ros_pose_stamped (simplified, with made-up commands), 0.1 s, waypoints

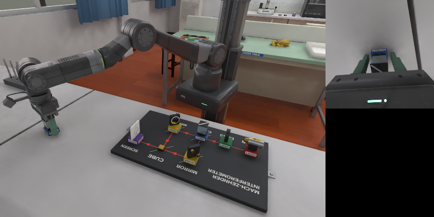R 780 -275 18, 0 0 -100, -8 -100 0, 57. Camera 1005 408 486, -68 -50 -53, -61 79 3
pose: {position: {x: 0.7797, y: -0.2748, z: 0.0179}, orientation: {x: 0.999, y: -0.039, z: -0.001, w: 0.000}}
gripper: {position: 0.0567}

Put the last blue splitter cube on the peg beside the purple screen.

pose: {position: {x: 0.7795, y: -0.2742, z: 0.0183}, orientation: {x: 0.999, y: -0.039, z: -0.001, w: 0.001}}
gripper: {position: 0.0337}
